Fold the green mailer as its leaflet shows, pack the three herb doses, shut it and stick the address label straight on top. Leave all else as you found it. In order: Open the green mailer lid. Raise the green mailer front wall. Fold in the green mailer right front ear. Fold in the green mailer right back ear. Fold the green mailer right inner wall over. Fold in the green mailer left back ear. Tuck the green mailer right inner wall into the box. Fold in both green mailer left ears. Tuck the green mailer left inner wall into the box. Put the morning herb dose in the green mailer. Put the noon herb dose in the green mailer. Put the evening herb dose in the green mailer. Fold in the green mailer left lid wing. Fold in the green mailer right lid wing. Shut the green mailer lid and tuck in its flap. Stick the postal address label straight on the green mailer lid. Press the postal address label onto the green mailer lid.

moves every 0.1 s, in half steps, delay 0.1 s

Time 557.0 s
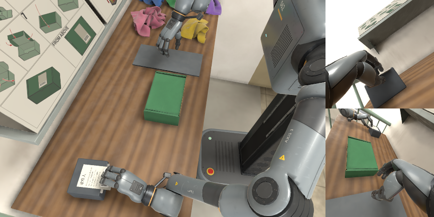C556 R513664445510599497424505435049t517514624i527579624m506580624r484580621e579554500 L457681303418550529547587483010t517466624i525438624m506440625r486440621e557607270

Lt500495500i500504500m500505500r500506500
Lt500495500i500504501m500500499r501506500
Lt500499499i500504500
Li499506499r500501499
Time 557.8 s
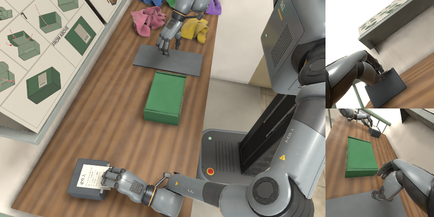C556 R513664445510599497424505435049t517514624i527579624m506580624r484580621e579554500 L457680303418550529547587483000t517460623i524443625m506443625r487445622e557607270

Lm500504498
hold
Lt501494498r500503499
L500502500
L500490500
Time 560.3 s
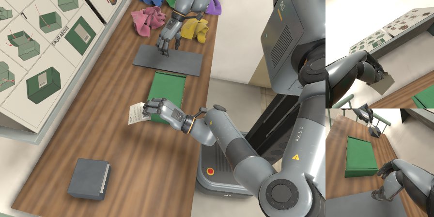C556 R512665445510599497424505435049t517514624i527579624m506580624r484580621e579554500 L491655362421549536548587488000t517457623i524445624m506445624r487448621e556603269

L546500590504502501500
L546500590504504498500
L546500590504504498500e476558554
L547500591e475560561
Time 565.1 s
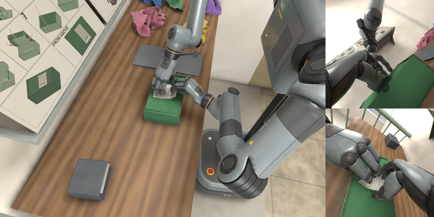C556 R507678401504600506441507420047t517514624i526577624m506578623r484580621e551579487 L516675396425556536539581456000t516459624i524446624m506447623r487448621e548624288

R502520507i500504501m500503502 Lt501493498
Lt502491497i500502499
Ri500505501m500504502 Lt502492497
R502516507 Lt502491497i500504499m500501500
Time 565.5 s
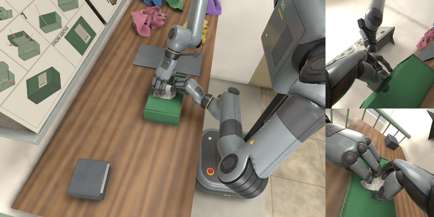C556 R507678401503600505441506419047t517514624i526577624m506577624r484580621e551580487 L516675396425556536539581456000t516459624i524445624m506446624r487448621e548624288

R503500512i500506501m500505502
R505484524
R508484543i500503501m500502501 Lt501495498
R512492561i500499500m500499500 Lt501497499i500503499
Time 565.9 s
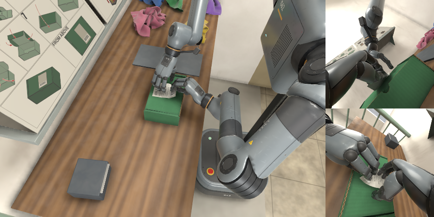C556 R507676405505600506441508420052t517514624i527582625m506582626r484580621e552577489 L516674396425556536539581456000t516457623i524446624m506446624r487448621e548624288

R515500565i500497500m500498499
R512508558
R506518536 Lm500501499
R501524516m500499500e498506499
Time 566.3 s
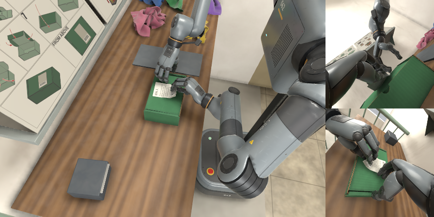C556 R510676418505600507441508420050t517514624i527580625m506580625r484580621e560573495 L516674396425556536539581456000t516457623i524446624m506446624r487448621e548624288

R502518504e495506496
R502512504e498508499 Li500504499
Re497506498
Rm500501500 Lt500496499
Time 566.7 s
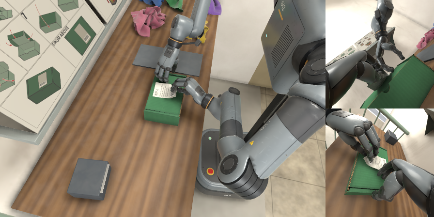C556 R510678419504600506441507420049t517514624i526579625m506579624r484580621e561574496 L516674396425555536539581456000t516457623i524446624m506446624r487448621e548624288

Ri500500499 L497500500t501494498i500504498m500502499
L492490501t501488496i499507497m500503499r500501500
Rm500501501 L488480503t502485494i499508496m500504498
L488478503i499509496r500502499
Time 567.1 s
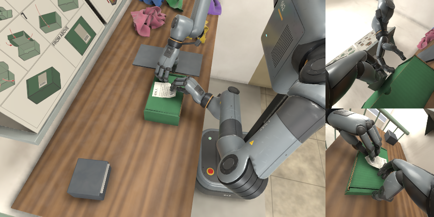C556 R510678418504600506441507419049t517514624i527580624m506579624r484580621e561574496 L515672396425556536539581456000t515456623i524447624m506446624r487449621e547623288

Ri500500501 L488478503m500504498
L485478504t503487495
Rm500501502 L483478503
L483478503m500505498
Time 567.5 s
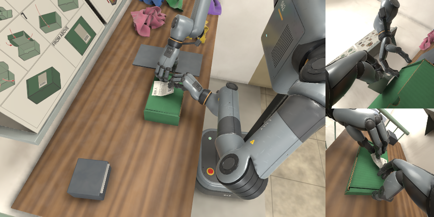C556 R510678419504600506441507419049t517514624i527580625m506579624r484580621e561574496 L512667397425556536539581456000t515455623i524447624m506446624r487450620e546620287

L485480504i499510496
L482480504
Rm500502501 L482480504
L482480504
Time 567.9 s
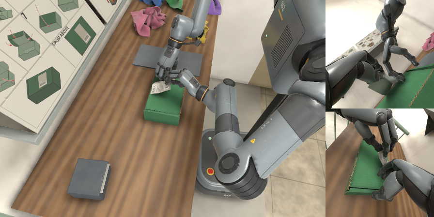C556 R510678418504600506441507419049t517514624i526579625m506579624r484580621e561574496 L508662398425555536539581456000t515456623i524447624m506447624r487450620e544617287

L485482504e487482501
L486478502500502500500
L492480501500506500500
L509488494500512500500
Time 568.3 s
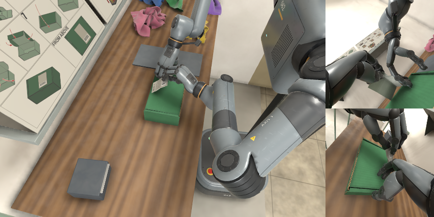C556 R510678419504600506441507419049t517514624i527580625m506579624r484580621e561574496 L506658398426555538538581455000t515456623i524447624m506447624r487450620e542613286

Rm500502502 L525498489500518500500
L530516490
L525530493
L511524498
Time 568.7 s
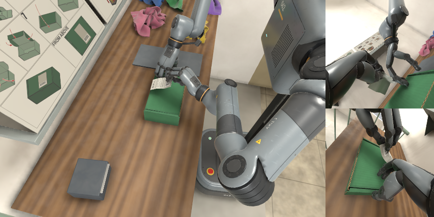C556 R510678418503600506441507419049t517514624i526579625m506579625r484580621e561574496 L511660396429555543534581452000t515456623i524447624m506447624r487450620e544611282

Rm500503501
hold
hold
hold
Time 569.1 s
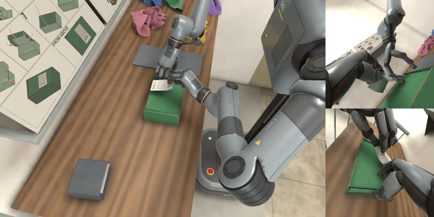C556 R510678419504600506441507419049t517514624i527580625m506579624r484580621e561574496 L512662396429555543534581452000t515456623i524447624m506447624r487450620e545613283

hold
L497502500
hold
L497502500
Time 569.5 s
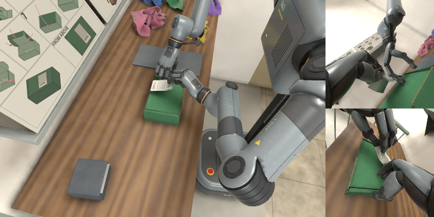C556 R510678419504600506441507419049t517514624i527580625m506580624r484580621e561574496 L512662396429555543534581452000t515456623i524447624m506447624r487450620e545613283

Rm500503502
hold
R501508506 Lt503489496i499508497
R499494522 Lt503491497i499507497m500504498r500499500
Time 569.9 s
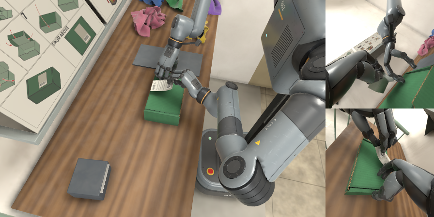C556 R510678419504600506441507419049t517514624i527580625m506580625r484580621e561574496 L512662396429555543534581452000t515456623i524447624m506447624r487450620e545613283

R495476541m500503501 Lt502493497i500506497m500503498
R488458558m500500499e523432502 Lt502494498r500499501
R482450566m500498499e527430500 Lt502494498i500505498m500502499r500499501
R488466543m500497499e518454499 Lt502495498
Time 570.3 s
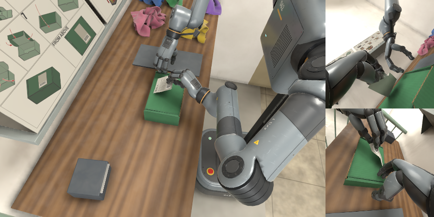C556 R508670431505600507441508420051t517514624i527580625m506582625r484580621e566562497 L512662396429555543534581452000t516457623i524447624m506447623r487449620e545613283

Re506484499
Re498496499 Lt502495499
R498500499502500501500 Li500504499
hold
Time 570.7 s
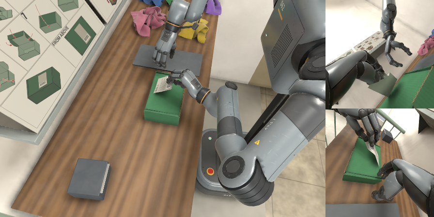C556 R507669433505600507441509420050t517514624i527580625m506580625r484580621e567560497 L512662396429555543534581452000t516457623i524447624m506447623r487449621e545613283

hold
hold
hold
R500502500 L500500500
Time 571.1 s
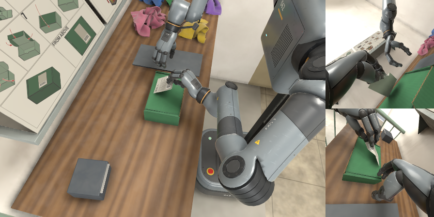C556 R507669432505600507441509420049t517514624i527580625m506580625r484580621e567560497 L512662396429555543534581452000t516457623i524447624m506447624r487449621e545613283

L503498500
hold
hold
hold
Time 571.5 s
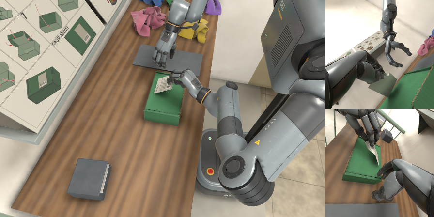C556 R508669432505600507441509420049t517514624i527580625m506580625r484580621e567561497 L512662396429555543534581452000t516457623i524447624m506447624r487449621e545613282

L496502502486496502500
R500502500 L495504504475492504500
L495504506474492506500
L498506506476492505500
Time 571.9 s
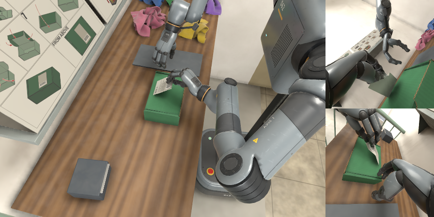C556 R507669432505600507441509420049t517514624i527580625m506580625r484580621e567561497 L511662397426559532534574443000t516457623i524447624m506447624r487449621e543613285

L502512501486496502500
L506518499
L511520498
L515522496
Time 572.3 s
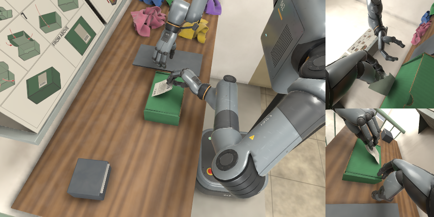C556 R507669432505600507441509420049t517514624i527580625m506580625r484580621e567561497 L512666397425560527535571439000t516457623i524447624m506447624r487449621e543615287

L515522496
L514522498
L513524499e502514507
L511524498e499510509
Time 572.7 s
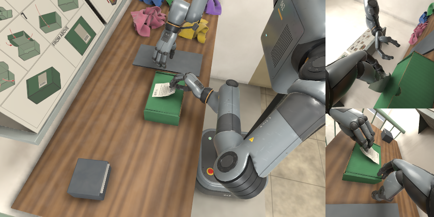C556 R507669432505600507441509420049t517514624i527580625m506580625r484580621e567561497 L515670396425560527535571439000t516457623i524447624m506447624r487449621e544617287

Le502506504
L503504500
hold
hold
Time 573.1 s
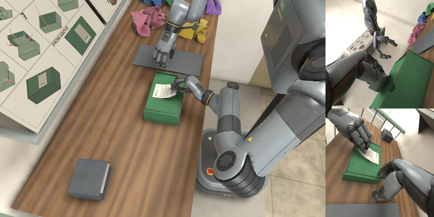C556 R507669432505600507441509420049t517514624i527580625m506580625r484580621e567561497 L516673396425560527535571439000t516457623i524447624m506447624r487449621e544619288

R492502457
R485504415e452530475
R481504400e443532466
R479504400e444536462
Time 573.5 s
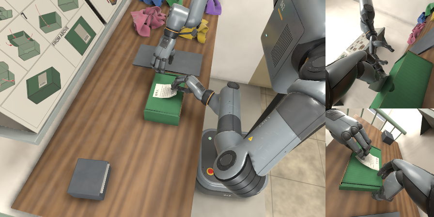C556 R505670418505600508441509420049t517514624i527580625m506580625r484580621e559566492 L516673396425560527535571439000t516457623i524447624m506447624r487449621e544619288

R485510412498500499500e449538461
R489516430
R494524461
R499530487
